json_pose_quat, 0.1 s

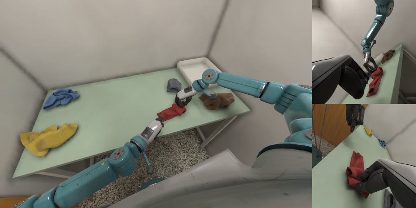R 451 -316 833, 0 0 -100, 37 93 0, 2, tips 16 35 126, 24 51 126, 5 53 126. L 350 -143 883, 37 -56 -74, -40 62 -67, 0, tips 21 -44 80, 17 -48 125, 6 -44 75. Base. Head -22 52. Camera 138 -28 1356, 57 -23 -79, -38 -93 0
{"right": {"position": [0.451, -0.316, 0.833], "rotation": [0.000, -0.191, -0.982, -0.002], "gripper": 0.002, "thumb": [0.016, 0.035, 0.126], "index": [0.024, 0.051, 0.126], "middle": [0.005, 0.053, 0.126]}, "left": {"position": [0.350, -0.143, 0.883], "rotation": [0.103, -0.265, 0.895, -0.344], "gripper": 0.000, "thumb": [0.021, -0.044, 0.080], "index": [0.017, -0.048, 0.125], "middle": [0.006, -0.044, 0.075]}, "base": [0.000, 0.000, 0.000], "head": [-0.385, 0.908]}

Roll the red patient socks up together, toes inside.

{"right": {"position": [0.456, -0.344, 0.833], "rotation": [0.002, -0.176, -0.984, 0.006], "gripper": 0.000, "thumb": [0.017, 0.060, 0.116], "index": [0.020, 0.037, 0.120], "middle": [0.005, 0.043, 0.122]}, "head": [-0.382, 0.908]}
